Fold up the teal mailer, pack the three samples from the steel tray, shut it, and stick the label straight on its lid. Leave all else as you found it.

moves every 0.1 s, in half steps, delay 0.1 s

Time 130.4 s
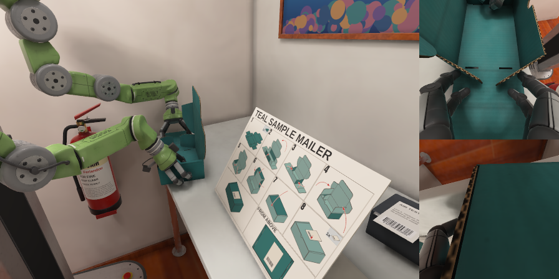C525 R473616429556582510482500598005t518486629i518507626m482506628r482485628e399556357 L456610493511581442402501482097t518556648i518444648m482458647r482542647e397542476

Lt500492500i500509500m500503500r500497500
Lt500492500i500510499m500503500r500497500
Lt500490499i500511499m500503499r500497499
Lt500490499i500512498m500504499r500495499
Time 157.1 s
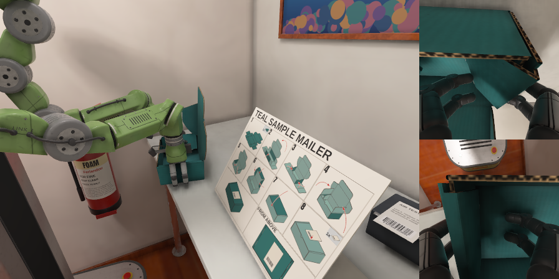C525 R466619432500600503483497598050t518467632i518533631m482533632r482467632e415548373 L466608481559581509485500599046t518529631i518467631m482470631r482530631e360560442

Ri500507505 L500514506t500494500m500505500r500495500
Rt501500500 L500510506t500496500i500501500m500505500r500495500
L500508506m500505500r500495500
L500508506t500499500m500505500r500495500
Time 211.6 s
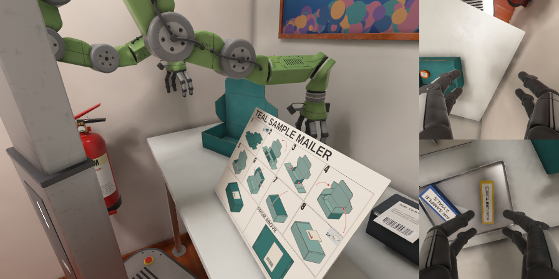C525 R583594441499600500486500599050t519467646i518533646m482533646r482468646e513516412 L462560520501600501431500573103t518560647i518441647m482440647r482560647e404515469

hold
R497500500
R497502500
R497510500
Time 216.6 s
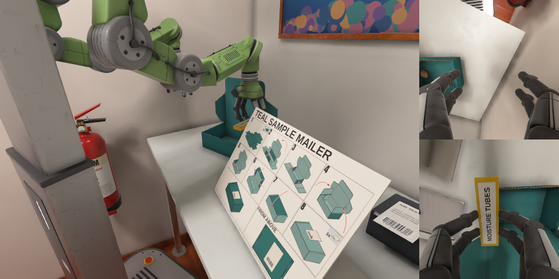C525 R532581467501600499430501571031t519476645i518523645m482523645r482477646e480522410 L462560520501600501431500573103t518560647i518441647m482440647r482560647e404515470

R468554578
R476568562
R485582541
R493586518
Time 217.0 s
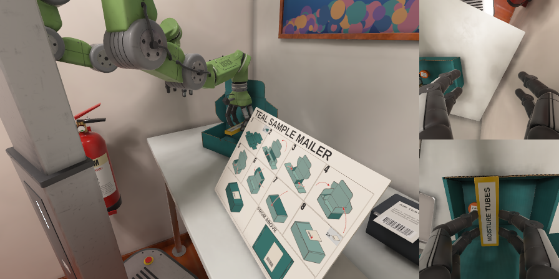C525 R526594483500600499429501570031t519476645i518523645m482523645r482477646e482524420 L462560520501600501431500573103t518560647i518441647m482440647r482560647e404515470

R498582504
R502562499
R503542498
R500528497
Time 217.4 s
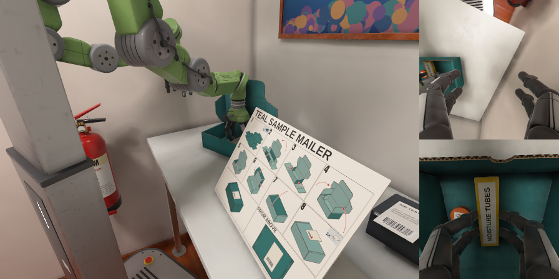C525 R525611486500600499429500570031t519476645i518523645m482523645r482477646e484527424 L462560520501600501431500573103t518560647i518441647m482440647r482560647e404515469

R498520497
R499510498
hold
hold
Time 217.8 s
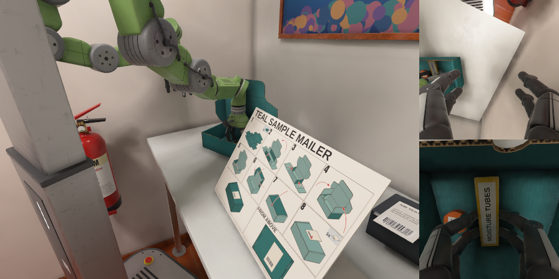C525 R525615486500600500429500570031t519476645i518523645m482523645r482477646e485527425 L462560520501600501431500573103t518560647i518441647m482440647r482560647e404515469

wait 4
R499500496
hold
hold
R499500498
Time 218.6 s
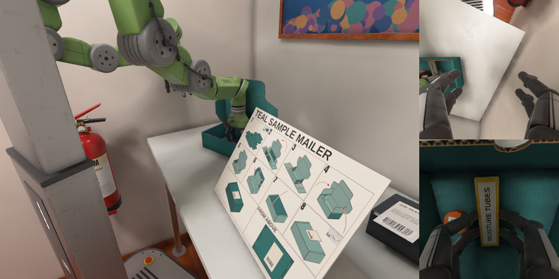C525 R525615486500600500429500570031t519476646i518523645m482524645r482477646e484528425 L462560520501600501431500573103t518560647i518441647m482440647r482560647e404515470

Rt500506499i500492498m500492498r500509498
Rt500501500i500499500m500499500r500501500
Rt500499500i500501500m500501500r500499500
Rt500498500i500501500m500501500r500498500
Rt500498500i500502500m500502500r500498500
Rt500498500i500502500r500498500
Ri500503500m500502500r500498500
Rr500497500
Rm500502500
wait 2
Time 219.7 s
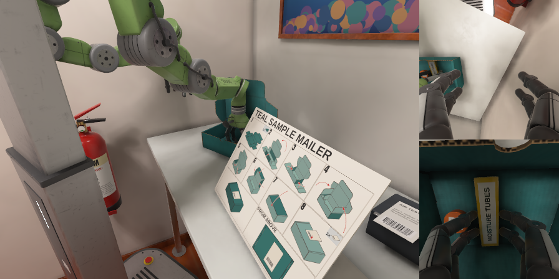C525 R525615486500600500429500570038t519472646i518526645m482527645r482473646e485527425 L462560520501600501431500573103t518560647i518441647m482440647r482560647e404515470

R499488498t500495500i500508501m500507500r500492501
R499472498t500487500i500517501m500515500r500484501
R499444498i500513501m500512501r500488501
R499422496t500493500i500507500r500493500
R500408490t500498501m500502501r500499500
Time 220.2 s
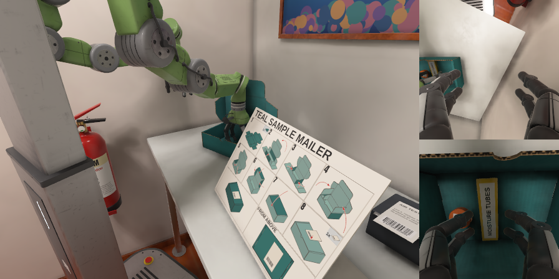C525 R525609486500600500429500570061t519462646i518539647m482538646r482461647e483527423 L462560520501600501431500573103t518560647i518441647m482440647r482560647e404515470

R503404480e494488482
R515414456
R526428434
R531440420
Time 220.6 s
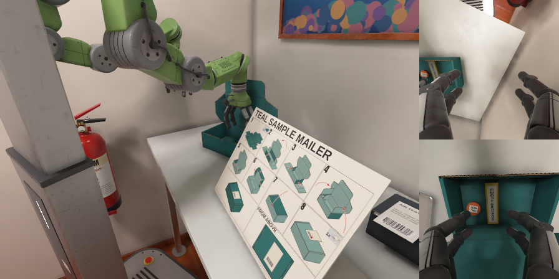C525 R527590481501600501429500570064t519460647i518540646m482540647r482460647e481525417 L461560520501600501431500573103t518560647i518441647m482440647r482560647e404515470

R534446415
R544450418
R554454422
R565464430498502501500
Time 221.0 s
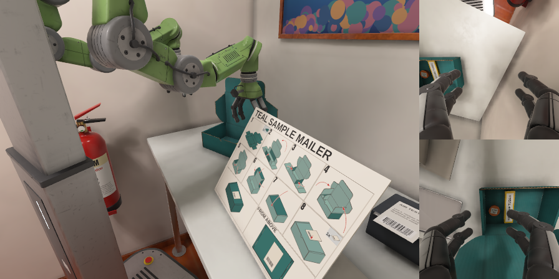C525 R534578464501600501429500570064t519460647i518540646m482540647r482460647e480523408 L462560520501600501431500573103t518560647i518441647m482440647r482560647e404515470

R576472434
R580480433499502498500
R577488433499502498500
R575500430
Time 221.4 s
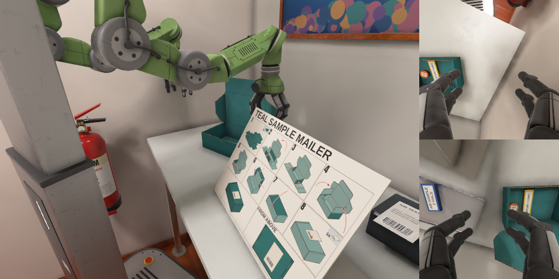C525 R550572449500600501430499571064t519460647i518540646m482540647r482460647e486520406 L462560520501600501431500573103t518560647i518441647m482440647r482560647e404515470

R574510428499502498500
R571516428
R571518428499502498500
R571520428
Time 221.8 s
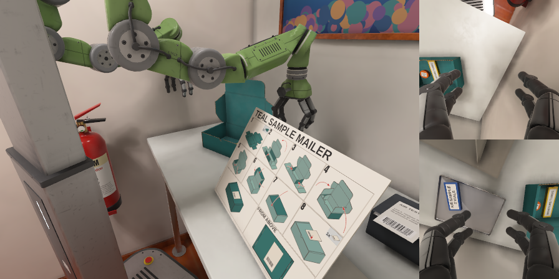C525 R566574434500600501431499572064t519460647i518540646m482540647r482460647e496519404 L462560520501600501431500573103t518560647i518441647m482440647r482560647e404515470

R571522428499502498500
R566534431
R560546440499502496500
R545562459
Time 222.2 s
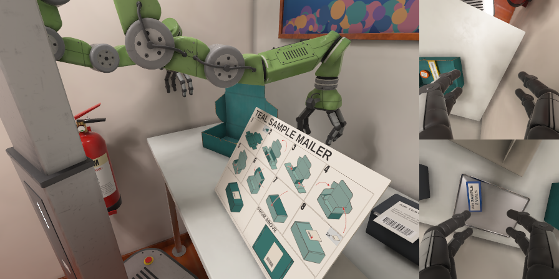C525 R582580418499600500431499573064t519460647i518540646m482540647r482460647e507518401 L462560520501600501431500573103t518560647i518441647m482440647r482560647e404515470

R528568477
R513556490
R506534498
R500516500
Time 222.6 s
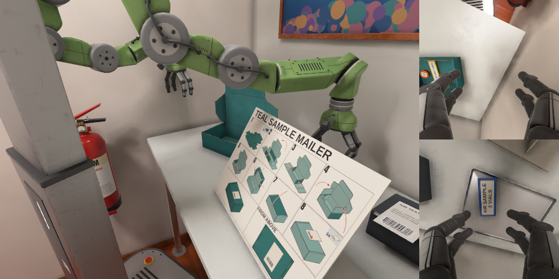C525 R589593412499600500432499573064t519460647i518540646m482540647r482460647e514519399 L462560520501600501431500573103t518560647i518441647m482440647r482560647e404515470

hold
hold
hold
R498498501500500500500
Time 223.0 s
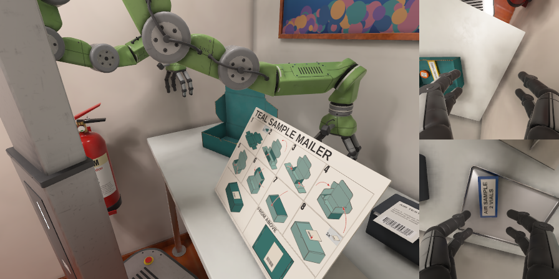C525 R590595412500600500432500573064t519460647i518540646m482540647r482460647e514519399 L462560520501600501431500573103t518560647i518441647m482440647r482560647e404515470

hold
R497504500
R495516496498500501500
R494534495
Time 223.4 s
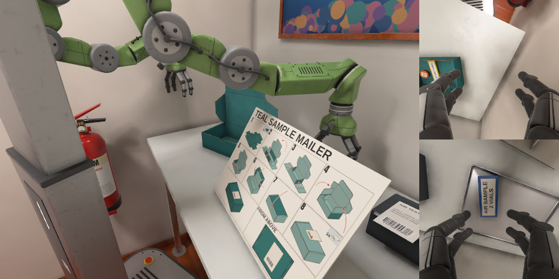C525 R590596412500600500432500573064t519460647i518540646m482540647r482460647e515519399 L462560520501600501431500573103t518560647i518441647m482440647r482560647e404515470

R492558493498502504500
R492566493496502505500
R495558496
R497542500
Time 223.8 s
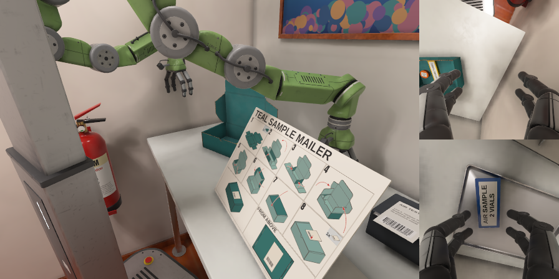C525 R589607411497600498433499574064t519460647i518540646m482540647r482460647e519519400 L462560520501600501431500573103t518560647i518441647m482440647r482560647e404515470

R497528500
R497514500
hold
hold
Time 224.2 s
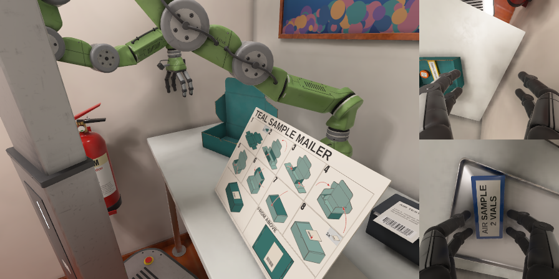C525 R589615411497600498433499574064t519460647i518540646m482540647r482460647e523517400 L462560520501600501431500573103t518560647i518441647m482440647r482560647e404515470

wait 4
R496498501
hold
hold
R496496501
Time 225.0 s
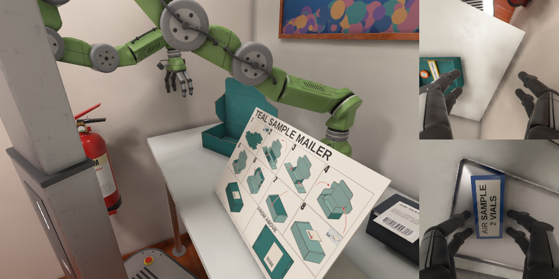C525 R589615411497600498433500574064t519460647i518540646m482540647r482460647e522518401 L462560520501600501431500573103t518560647i518441647m482440647r482560647e404515470

hold
Rt500503500i500497500m500497500r500503500
Rt500509500i500492500m500492500r500508500
Rt500502500i500498500m500498500r500502500
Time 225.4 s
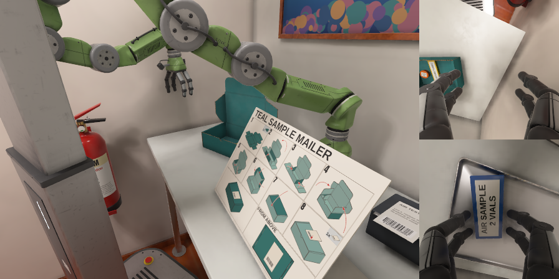C525 R589615411497600498433499574063t519460647i518539646m482540647r482460647e522518401 L462560520501600501431500573103t518560647i518441647m482440647r482560647e404515470

Rt500506499i500491499m500490499r500510499
Rt500504500i500497500m500496500r500503500
Rt500505500i500495500m500495500r500505500
Rt500502500m500497500r500503500
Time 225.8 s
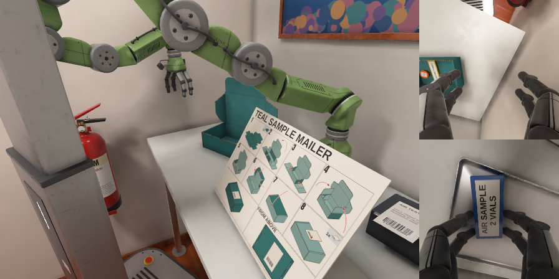C525 R589615411497600498433499574049t519467647i518532646m482532646r482468646e522518401 L462560520501600501431500573103t518560647i518441647m482440647r482560647e404515470

Rt500507498i500489498m500488497r500511497
Rt500512496i500482495m500481495r500519495
Rt500513496i500480494m500479494r500520494
Ri500481495r500519495
hold
Rm500481495
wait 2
R496484498 L500502500497496500500
R496470498499500498500 L504506499497490500500
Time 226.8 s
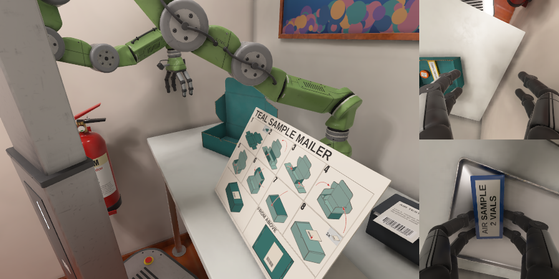C525 R589615411497600498433499574045t519470646i518530646m482530646r482470646e522518401 L462560520501600501431500573103t518560647i518441647m482440647r482560647e404515470

R493448500 L509514498494482499500
R488430504502500499500 L513518498490476500500
R488410507 L515522496487470500500
R484398512e472498499 L516522498489468498500
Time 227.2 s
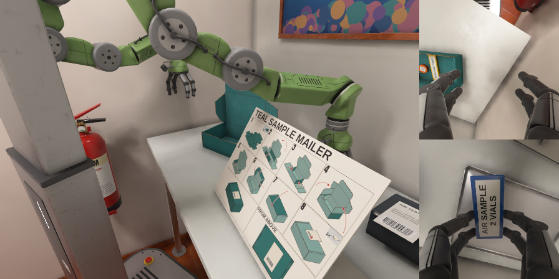C525 R588605411498600498433500574045t519470646i518530646m482530646r482470646e515520400 L464563520501600497423503564103t518560647i518441647m482440647r482560647e406514472

R474398522500500500500 L516524498489466498500
R463406535502498499500 L518524497487466500500
R448424551 L518522497487466500500
R438442564 L518522497489466498500
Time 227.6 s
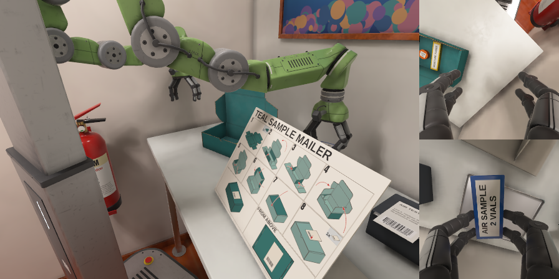C525 R583584416500600499432501574045t519470646i518530646m482530646r482470646e507520400 L469568519503599488409508542103t518560647i518441647m482440647r482560647e410513475

R430460574 L516524498489468498500
R427470579501498502500 L516522498486468498500
R425476580 L516522498486466498500
R426478578501498502500 L516520498489466498500
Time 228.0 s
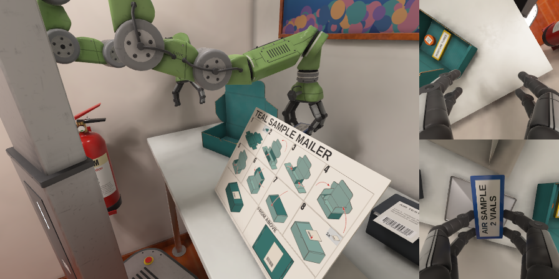C525 R569574431501600499432501573045t519470646i518530646m482530646r482470646e497520404 L473574518507598479402511517103t518560647i518441647m482440647r482560647e412512478

R423486577 L515520496489466498500
R419496575502496503500 L515522494487466500500
R418508573 L516522495487466500500
R418520571501498502500 L516522498489466498500
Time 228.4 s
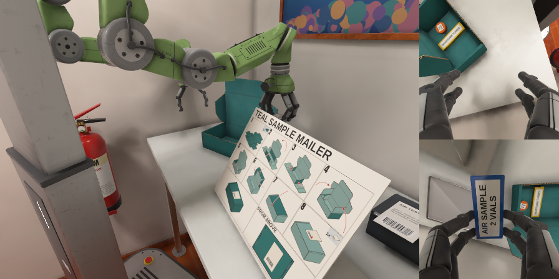C525 R553571447501600500430501572045t519470646i518530646m482530646r482470646e487519407 L477579517513595472401511490103t518560647i518441647m482440647r482560647e414512481

R420528569501498502500 L516522498489466498500
R422530573501496502500 L516524495487466500500
R428532578e486514525 L518522497487466500500e504500505
R435532580 L518522497489466498500
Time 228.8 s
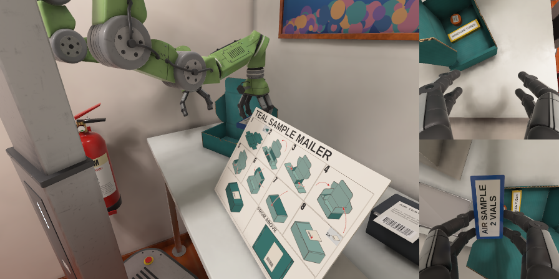C525 R536577463501600500429501570045t519470646i518530646m482530646r482470646e481521409 L482584517521592468407508464103t518560647i518441647m482440647r482560647e415513483

R442532583 L519524496489468498500
R444532586 L518524494487468500500
R444534586 L516522495489468498500
R447536584 L514520495489472498500
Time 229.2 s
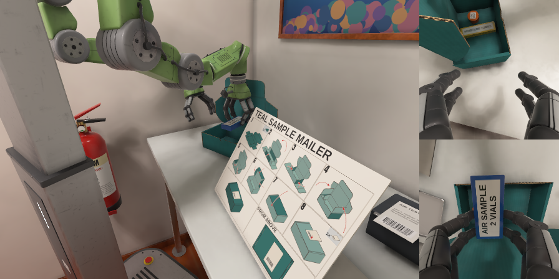C525 R523584481500600499429501570045t519470646i518530646m482530646r482470646e480523417 L486589516529589465419504442103t518560647i518441647m482440647r482560647e416514484

R457554567 L511516494492480499500
R470576547 L508508497496488498500
R485588524 L503502498499494498500
R495584506501500502500 L500500497500498500500
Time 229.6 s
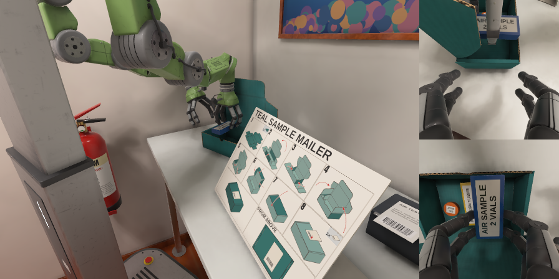C525 R514597496500600499429501570045t519470646i518530646m482530646r482470646e480523428 L489593516535587465429500430103t518560647i518441647m482440647r482560647e416516484

R499566498
R502546496 Le497508500
R502530496
R499520498500500500500
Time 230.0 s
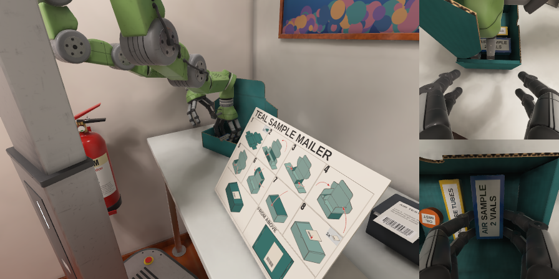C525 R514612497499600499429500570045t519470646i518530646m482530646r482470646e482525431 L489593516536587465430500429103t518560647i518441647m482440647r482560647e415516484

R499510498
L497498500
hold
hold
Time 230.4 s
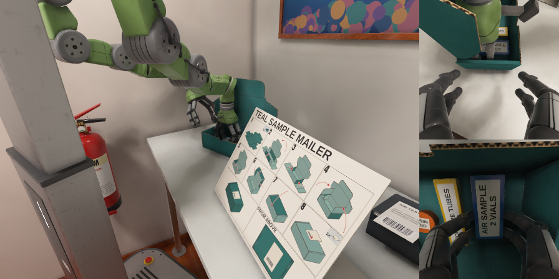C525 R514615497499600499429500570045t519470646i518530646m482530646r482470646e482525433 L489593516536587465430500429103t518560647i518441647m482440647r482560647e415516484

hold
hold
R500498497 L500498497
R500500497
R500500497 L499498496
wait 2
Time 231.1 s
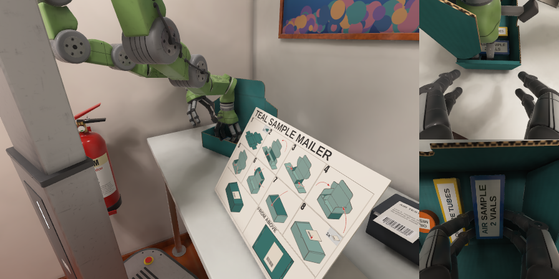C525 R514615497499600499429500570045t519470646i518530646m482530646r482470646e482525433 L489593515535587465430500429103t518560647i518441647m482440647r482560647e415516484

hold
Rt500506499i500490498m500490498r500510498
Rt500501500i500499500m500499500r500501500
Rt500499500i500501500m500501500r500499500
Rt500499500i500502500m500502500r500499500
Rt500498500i500502500m500502500r500498500
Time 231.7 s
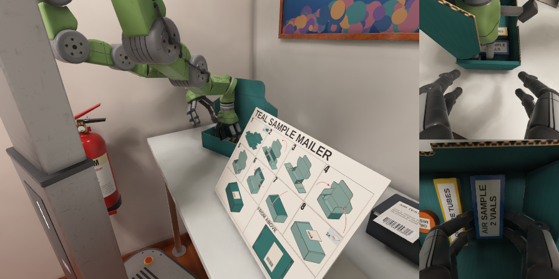C525 R514615497499600499429500570048t519468646i518532646m482532646r482468646e482525433 L489593515536587465430500429103t518560647i518441647m482440647r482560647e415516484

Rt500497500i500502500m500502500r500497500
Rt500495500i500505500m500505500r500494500
Rr500495500
hold
Ri500503500
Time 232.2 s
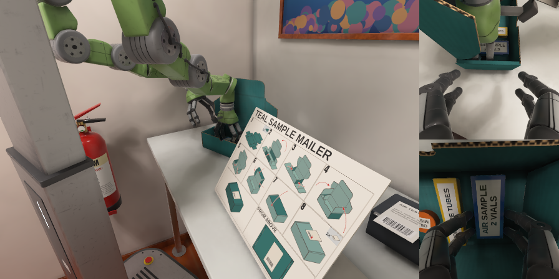C525 R514615497499600499429500570056t519463646i518536646m482536646r482464646e482525432 L489593515536587465430500429103t518560647i518441647m482440647r482560647e415516484

Ri500503501
hold
hold
R499486498t500494500i500507500m500506500r500494500
R500470497t500491500i500510500m500511500r500492500
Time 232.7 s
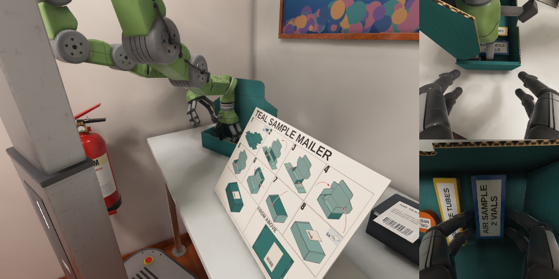C525 R514615497499600499429500570061t519463646i518539647m482537646r482462646e482525432 L489593515535587465430500429103t518560647i518441647m482440647r482560647e415516484

R502446486i500511499 L499498498
R504426472i500506499
R507414460500502500500i500499500m500501500r500498500
R512414452500506503500m500499500
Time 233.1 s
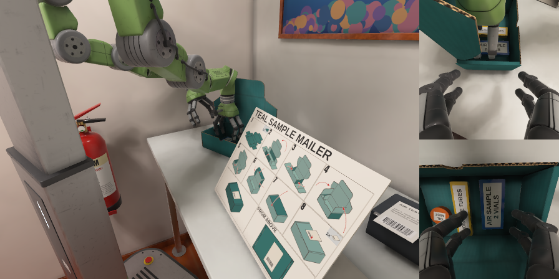C525 R515604494499600499429500570079t519454646i518549646m482547646r482455646e480525427 L489593515535587465430500429103t518560647i518441647m482440647r482560647e415516484

R519436449498516507500
R527460453497526510500
R530480460497532512500 L505502496498500497500
R527492465498534514500 L510508490494500492500
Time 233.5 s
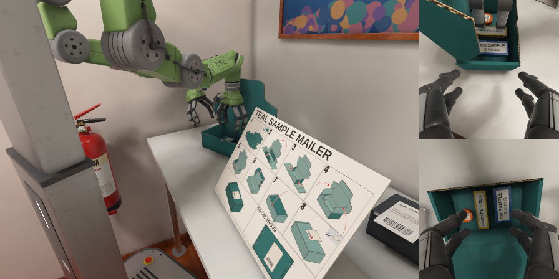C525 R519590484496600500437497578077t519454646i518547647m482547646r482454646e480523419 L489593515536587465430500429103t518560647i518441647m482440647r482560647e415516484

R526494468500534513500 L519518481489500488500
R523496468498534511500 L524524475486498485500
R525494469498536511500 L518528477488500487500
R523496468500536513500 L508528484492500493500
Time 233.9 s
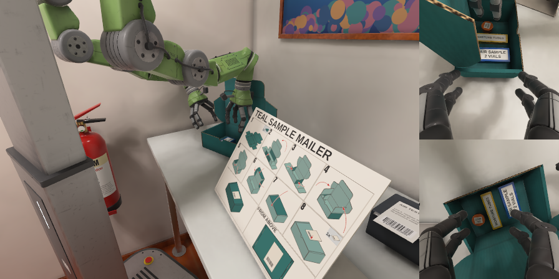C525 R524589478486599502460493591077t519454646i518546647m482547646r482454646e484521417 L494596512542581459430500429103t518560647i518441647m482440647r482560647e417518485

R522494469501534512500 L506524491496500495500
R522496469500534510500 L505522494
R523496471498534511500 L501520494499500498500
R524496472500534513500e518500491 L498524491e505502504
